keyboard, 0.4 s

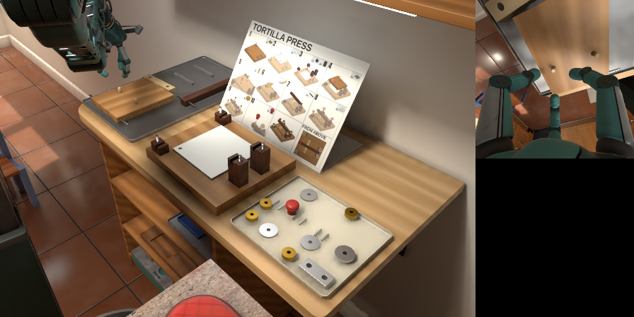R -395 606 1255, 1 100 -3, -15 -3 -99, 55, tips 0 -36 152, 31 18 152, -31 18 152. Base. Camera 723, -1 61 79, 100 1 0

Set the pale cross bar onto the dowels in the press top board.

> d2 s1 B -53 3 -6.9
